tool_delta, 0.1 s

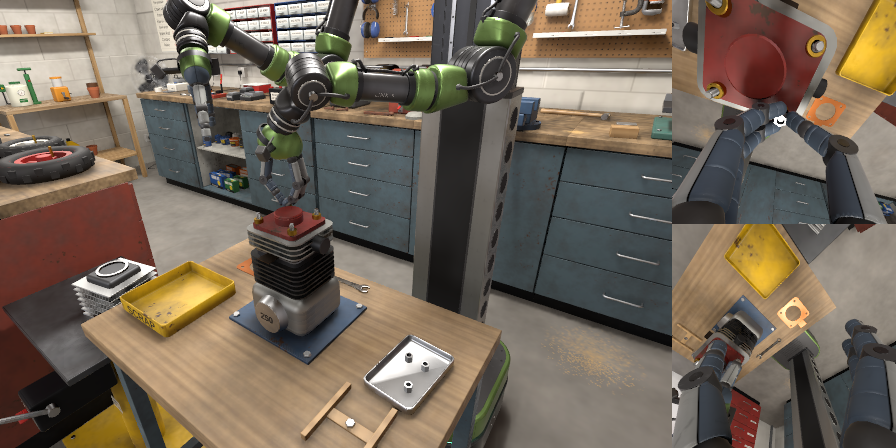R -283 164 834, 0 100 0, -28 0 96, 126, tips 0 -75 146, 12 74 147, -12 74 147. L -113 295 734, 1 100 0, -93 1 37, 0, tips 0 9 145, 12 -6 146, -12 -10 147. Base. Camera 549, -2 44 90, 100 4 0

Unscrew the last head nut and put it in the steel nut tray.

R500500500500500500500i500500500m500500500 L500500499498500450499t500488494i500507497m500511495 B500500500
